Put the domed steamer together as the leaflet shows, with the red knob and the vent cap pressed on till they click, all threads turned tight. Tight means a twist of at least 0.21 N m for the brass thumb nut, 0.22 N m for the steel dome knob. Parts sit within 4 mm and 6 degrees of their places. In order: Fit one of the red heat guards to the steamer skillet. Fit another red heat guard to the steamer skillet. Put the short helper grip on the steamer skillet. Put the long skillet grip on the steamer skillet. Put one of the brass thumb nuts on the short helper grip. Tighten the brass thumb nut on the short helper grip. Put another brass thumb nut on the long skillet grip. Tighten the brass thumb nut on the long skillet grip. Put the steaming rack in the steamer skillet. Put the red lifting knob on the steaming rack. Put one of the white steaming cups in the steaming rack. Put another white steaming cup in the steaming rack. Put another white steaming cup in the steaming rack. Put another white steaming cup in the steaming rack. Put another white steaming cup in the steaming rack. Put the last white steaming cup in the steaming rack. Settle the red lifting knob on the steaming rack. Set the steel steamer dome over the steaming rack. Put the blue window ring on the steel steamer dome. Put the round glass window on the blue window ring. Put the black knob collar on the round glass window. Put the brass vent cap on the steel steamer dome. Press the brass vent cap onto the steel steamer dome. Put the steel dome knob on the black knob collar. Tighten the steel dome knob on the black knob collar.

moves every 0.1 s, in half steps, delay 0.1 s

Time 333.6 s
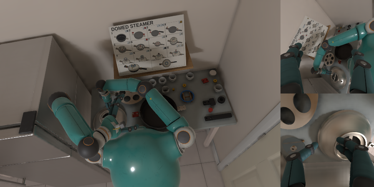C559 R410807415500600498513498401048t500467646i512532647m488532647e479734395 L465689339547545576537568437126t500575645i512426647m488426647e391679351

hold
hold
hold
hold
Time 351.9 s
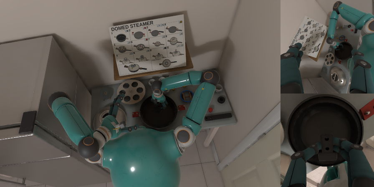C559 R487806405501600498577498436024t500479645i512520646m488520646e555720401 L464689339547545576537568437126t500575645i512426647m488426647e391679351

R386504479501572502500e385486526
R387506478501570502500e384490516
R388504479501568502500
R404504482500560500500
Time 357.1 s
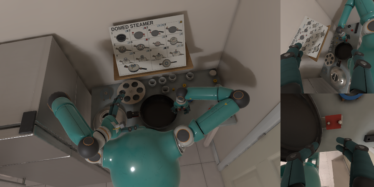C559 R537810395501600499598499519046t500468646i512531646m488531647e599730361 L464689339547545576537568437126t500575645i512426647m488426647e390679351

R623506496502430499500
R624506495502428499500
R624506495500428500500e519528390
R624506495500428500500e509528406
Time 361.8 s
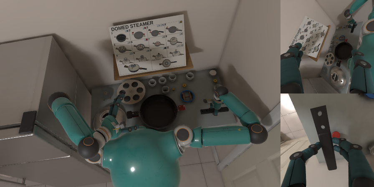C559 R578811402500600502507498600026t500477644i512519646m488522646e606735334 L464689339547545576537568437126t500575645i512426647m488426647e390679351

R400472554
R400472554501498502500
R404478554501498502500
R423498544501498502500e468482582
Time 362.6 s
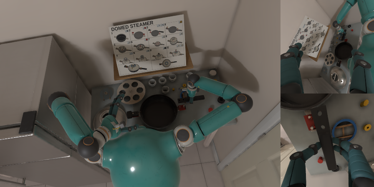C559 R549808418500600503504497600026t500477644i512519646m488522646e598729364 L464689339547545576537568437126t500575645i512426647m488426647e390679351

R502500499
R499500496500498500500
R502500478499498498500
R505500458496500498500
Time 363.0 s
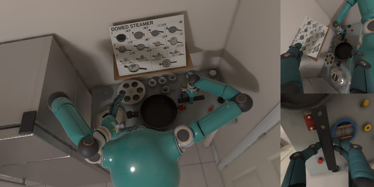C559 R549808416500600503504497600026t500477644i512519646m488522646e599729362 L464689339547545576537568437126t500575645i512426647m488426647e390679351

R504504461
R503506475
R501504489
hold
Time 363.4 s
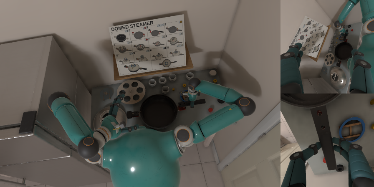C559 R550809410500600502504498600026t500477644i512519646m488522646e600730359 L464689339547545576537568437126t500575645i512426647m488426647e390679351

hold
hold
hold
R500504500
R500510500
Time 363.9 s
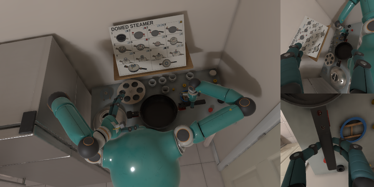C559 R550810410500600502504498600026t500477644i512519646m488522646e600730359 L464689339547545576537568437126t500575645i512426647m488426647e390679351

R500512500
R500510500
R502510499
R500510500
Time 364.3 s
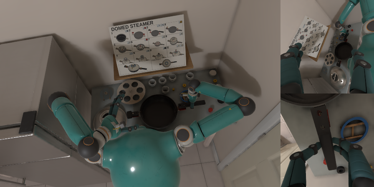C559 R550812410500600501504499600026t500477644i512519646m488522646e600730359 L464689339547545576537568437126t500575645i512426647m488426647e390679351

R500510500
R500512500t500529487
R500510500
R500510500
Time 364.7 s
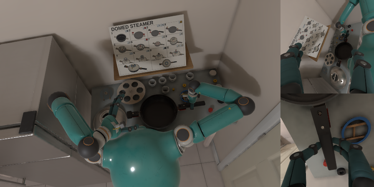C559 R550814410500600501504499600026t500477645i512519646m488522646e600731360 L464689339547545576537568437126t500575645i512426647m488426647e390679351

R500510500
R500512500
R500510500
hold
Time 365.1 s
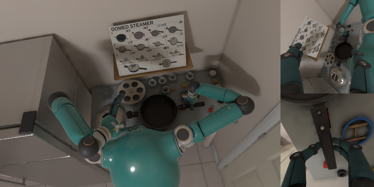C559 R550817410500600502504498600026t500477645i512519646m488522646e600731361 L464689339547545576537568437126t500575645i512426647m488426647e390679351

hold
Rt500525490i500479492m500479492
R500500500t500511496i500491497m500491497
R500498500t500499500i500501500m500501500
R501490502t500498500i500502500m500502500
R501456507500508500500t500497500i500503500m500503500
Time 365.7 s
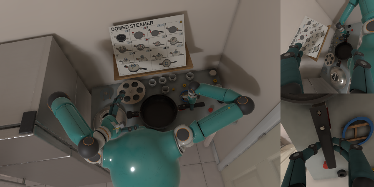C559 R550816410500600501504499600030t500475645i512520646m488524646e600731361 L464689339547545576537568437126t500575645i512426647m488426647e390679351

R499428511501514502500t500497500i500503500m500504500
R498446507i500505500m500503500
R500480503500504500500i500506500
R500498503m500501500
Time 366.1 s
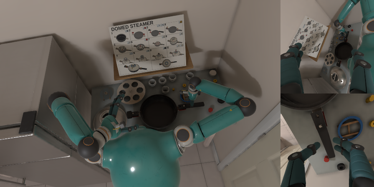C559 R550805412500600502511498599037t500472645i512525646m488527646e600730358 L464689339547545576537568437126t500575645i512426647m488426647e390679351

hold
Rt500499500
hold
hold
R500502503
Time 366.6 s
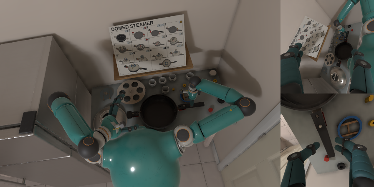C559 R550805412500600502511498599039t500471645i512528646m488527646e600730358 L464689339547545576537568437126t500575645i512426647m488426647e390679351

R500502510502502499500
R501500517505504496500
R500500523505504496500
R500502528506506498500
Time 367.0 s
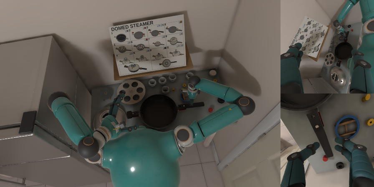C559 R550806416502600505514495599039t500471645i512528646m488527646e599730361 L464689339547545576537568437126t500575645i512426647m488426647e390679351

R496504534507508497500e495512522
R494506538509510495500e496520527
R493508539510510497500e494522528
R489506544513512500500e494520525
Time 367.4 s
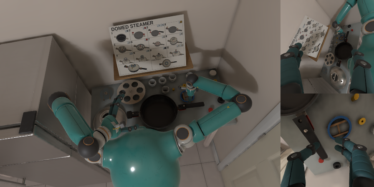C559 R549807424505599511520489597039t500471645i512528646m488527646e598733366 L464689339547544576537569437126t500575645i512426647m488426647e390679350

R488514543510514502500e494526528
R487514544511514504500e496534527 Le501502502
R487514544511516504500e498538522 Le500498500
R488516540511518507500e496542521
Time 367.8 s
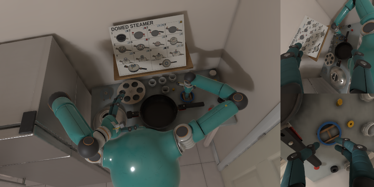C559 R546810435503598519533481593039t500471645i512528646m488527646e597740372 L464689339547544576537569437126t500575645i512426647m488426647e391679351

R490522536509520508500e500546516
R493520533509520511500e502546509
R497514531509520511500e503542503
R499520524506520511500e501544504
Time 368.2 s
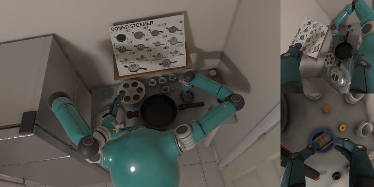C559 R544814442499597524548479585039t500471645i512528646m488527646e597750374 L464689339547545576537568437126t500575645i512426647m488426647e391679351

R505518522506520511500e503540497
R507518518505518509500e505536493
R508512514505516506500e503530495
R509512511504514505500e503526495
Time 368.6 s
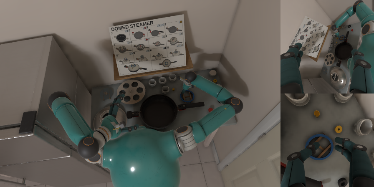C559 R546817446496596528560480577039t500471645i512528646m488527646e598758374 L464689339547545576537568437126t500575645i512426647m488426647e390679351

R506508508502512506500e503518495
R504504505e502510496
hold
hold
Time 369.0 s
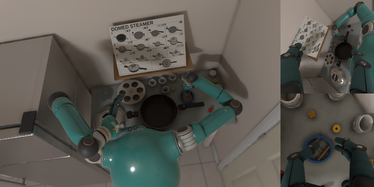C559 R547818447495596529564481574039t500471645i512528646m488527646e598761373 L464689339547545576537568437126t500575645i512426647m488426647e391679351

R500500500500500500500
R500500500
R501500502500502500500
R497514531498516501500
R492534570497534505500
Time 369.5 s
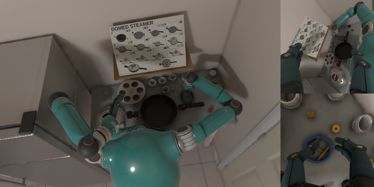C559 R547819449496596529568481571039t500471645i512528646m488527646e597762375 L464689339547544576537568437126t500575645i512426647m488426647e391679351

R492536576485534504500
R495524555473524498500
R496508527478512498500
R496502508
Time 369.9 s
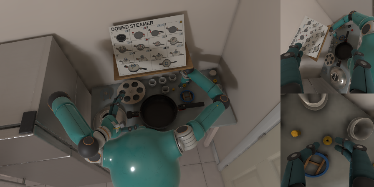C559 R545825461499599514580492559039t500471645i512528646m488527646e585769389 L464689339547545576537568437126t500575645i512426647m488426647e391679351

hold
R502502499500500500500
hold
hold
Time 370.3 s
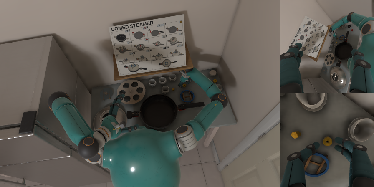C559 R545825461499599514581492559039t500471645i512528646m488527646e584769389 L464689339547545576537568437126t500575645i512426647m488426647e391679351

R500508503490500498500
R499518506476500496500
R497522505478500498500
R497522503
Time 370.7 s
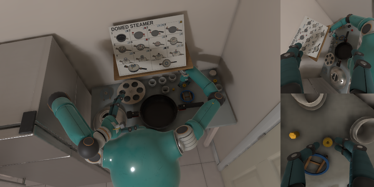C559 R545828462501600502580498559039t500471645i512528646m488527646e579771394 L464689339547545576537568437126t500575645i512426647m488426647e391679351

R502514499
hold
hold
hold
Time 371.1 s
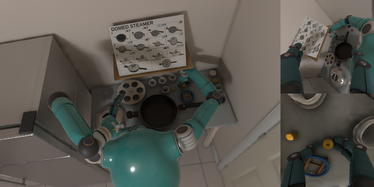C559 R545830462501600501580498559039t500471645i512528646m488527646e578772394 L464689339547545576537568437126t500575645i512426647m488426647e391679351

Ri500499500m500499500
Rt500504500i500495500m500496500
hold
Rm500496500
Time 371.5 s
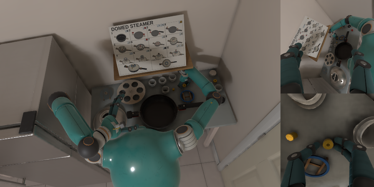C559 R545830462501600501580498559033t500474645i512524646m488524646e578772394 L464689339547545576537568437126t500575645i512426647m488426647e390679351

Rt500504500i500495500m500496500
Rm500496500
Rt500504500i500496500m500496500
Rt500504500i500495500m500496500
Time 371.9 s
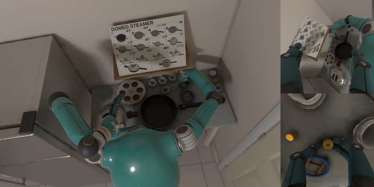C559 R545830462501600501580498559025t500478645i512520646m488520646e578772394 L464689339547545576537568437126t500575645i512426647m488426647e390679351

Rm500496500
Rt500504500i500495500m500496500
Rt500499500i500501500m500496500
Rt500503499i500497499m500498499
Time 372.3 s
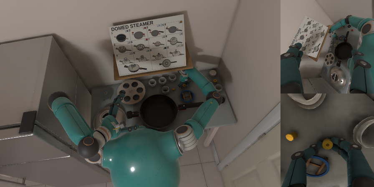C559 R545830462501600501580498559021t500479645i512517647m488518647e578772394 L464689339547545576537568437126t500575645i512426647m488426647e391679351

Rt500508497i500494498m500495498
Rt500512496i500491497m500493497
Ri500492497
Ri500492497m500492497
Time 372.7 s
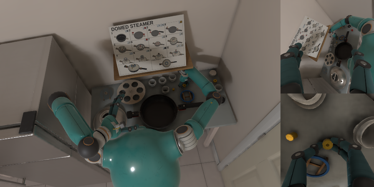C559 R545830462501600501580498559019t500481645i512516646m488517646e578772394 L464689339547545576537568437126t500575645i512426647m488426647e390679351

hold
Rt500511496i500492497
hold
Ri500491497m500492497
R500492500514500502500m500491497
R502482499531500503500
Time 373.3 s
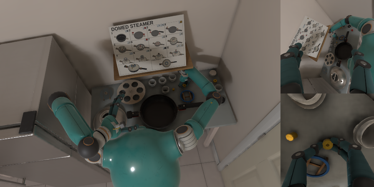C559 R545829462501600505580496559018t500481645i512516646m488517646e580771393 L464689339547545576537568437126t500575645i512426647m488426647e391679351

R502464496546504507500t500512496
R498450491556508509500
R472442474546520512500
R435442454527532517500
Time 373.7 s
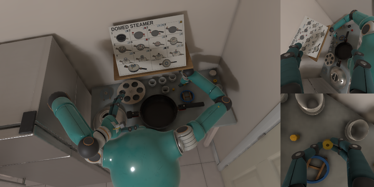C559 R545821461498593537584481551018t500481645i512516646m488517646e593767379 L465689339547545576537568437126t500575645i512426647m488426647e390679351

R411456443505540519500
R402474438488544517500
R396484435476544514500
R395488433472544513500
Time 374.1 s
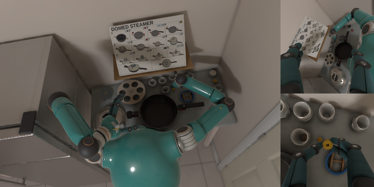C559 R525813448497592539597493524018t500481645i512516646m488517646e587769386 L464689339547545576537568437126t500575645i512426647m488426647e390679351

R395488433472544510500
R396486435471546508500e417496566
R396486435471546505500e419460562
R397486436473546504500e420440557
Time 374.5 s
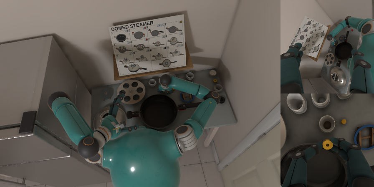C559 R502810433500598519600502491018t500481645i512516646m488517646e569768401 L464689339547545576537568437126t500575645i512426647m488426647e391679351

R396486435474548503500e412452550
R398490433474548500500e407464541
R398488433484548500500e405476532
R398486433494548499500e403488526
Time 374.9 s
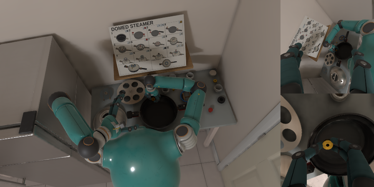C559 R479808419502600500590498457018t500481645i512516646m488517646e549759411 L464689339547545576537569437126t500575645i512426647m488426647e391679351

R398490430498546501500
R397488432501548502500e396488511
R407488439500544500500e406468504
R424492450500536500500e422470499
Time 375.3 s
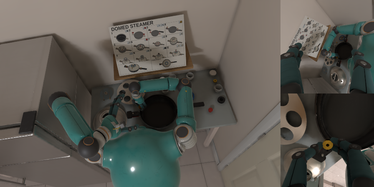C559 R457805404501600499570498428018t500481645i512516646m488517646e527756414 L464689339547545576537569437126t500575645i512426647m488426647e391679351

R454496468500522500500e452486498
R483498488
hold
hold
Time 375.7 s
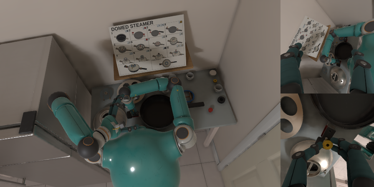C559 R448804398502600499560498420018t500481645i512516646m488517646e520754413 L464689339547545576537568437126t500575645i512426647m488426647e390679351

R501518504500500503500
R501532507
R501526507
hold
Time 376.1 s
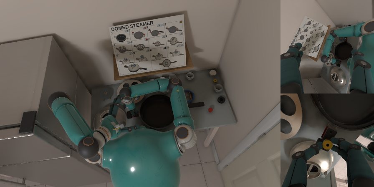C559 R448809399500600498560498420018t500481645i512516646m488517646e522757414 L464689339547545576537568437126t500575645i512426647m488426647e390679351

R500500500
hold
hold
R500504500
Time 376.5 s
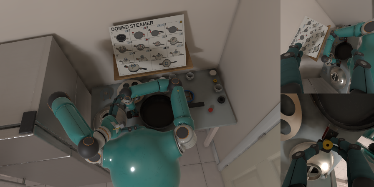C559 R448809399500600498560499420018t500481645i512516646m488517646e522757414 L464689339547545576537568437126t500575645i512426647m488426647e391679351

R500510500
R502512499
R502512499
R500508500
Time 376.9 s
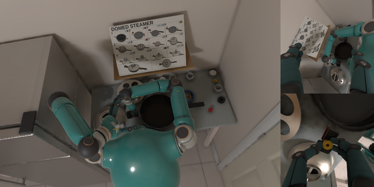C559 R448811399500600499560499420018t500482645i512516646m488517646e522758413 L464689339547545576537568437126t500575645i512426647m488426647e391679351

R500500500
hold
hold
hold
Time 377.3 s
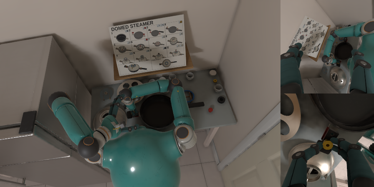C559 R448811399500600499560499420018t500482645i512516646m488517646e522758414 L464689339547545576537568437126t500575645i512426647m488426647e390679351

hold
hold
R500500500500508500500
R500500500502548499500t500514495i500490497m500489497
R500502500502590499500t500514494m500488496
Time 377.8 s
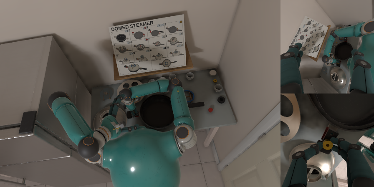C559 R448811399500600499547499412017t500482645i512516646m488517646e522758414 L464689339547545576537568437126t500575645i512426647m488426647e390679351

R500502500500610500500i500489496
R500502500500614500500
R500502500502612499500
R500500500502612499500
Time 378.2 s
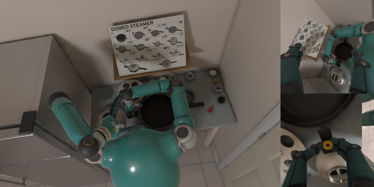C559 R449811399499600500456499410017t500482644i512516646m488516646e523758414 L464689339547545576537568437126t500575645i512426647m488426647e391679351

R500502500502614499500
R500502500500606500500
R500500500500568500500
hold
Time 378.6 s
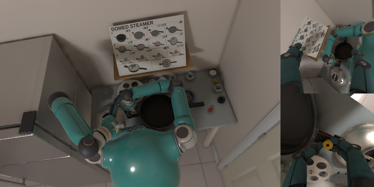C559 R449811399498600500413499451017t500482644i512516646m488516646e523759414 L464689339547545576537568437126t500575645i512426647m488426647e390679351

hold
R498502501500500500500
Rt500511496i500492497m500492497
R500502500500496500500t500504499i500497499m500497499
R500502500500494500500t500499500i500501500m500501500
